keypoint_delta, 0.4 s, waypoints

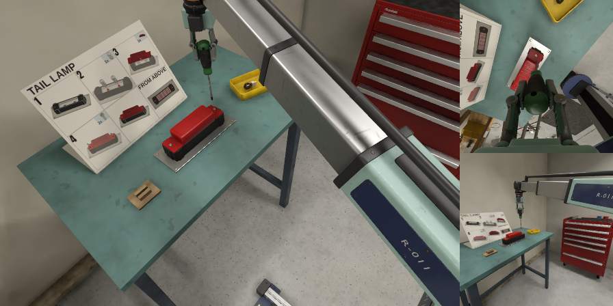R -99 463 721, 0 100 -1, 99 0 -16, 33. Base. Camera 733, -5 78 62, 100 7 0

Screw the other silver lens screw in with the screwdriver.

R504522503515500480483501521 B500500500
